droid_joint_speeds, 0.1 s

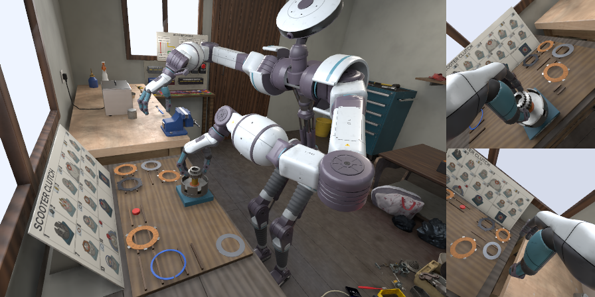R joints 145 82 -122 129 -115 63 -126, 600 -367 286, 0 1 -100, 100 0 0, 86, tips 22 5 153, 30 111 155, 6 112 154. L joints 91 40 -86 129 36 -80 70, 569 -11 137, 1 1 -100, -93 36 0, 51, tips 22 -22 153, 30 -93 155, 6 -93 154. Torso joints 484. Base. Camera 953 734 647, -51 -74 -44, -84 53 8

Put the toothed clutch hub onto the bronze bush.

[0.00, 0.00, 0.00, 0.00, 0.00, 0.00, 0.00, 0.28, 0.000, 0.000, 0.000, 0.000, 0.000, 0.000, 0.000, 0.000, 0.000, -0.02, 0.01, -0.01, -0.01, -0.02, 0.02, -0.01, 0.70, 0.000, 0.000, 0.000, 0.000, 0.000, 0.000, 0.000, 0.000, 0.000, 0.000, 0.000, 0.000, 0.00]
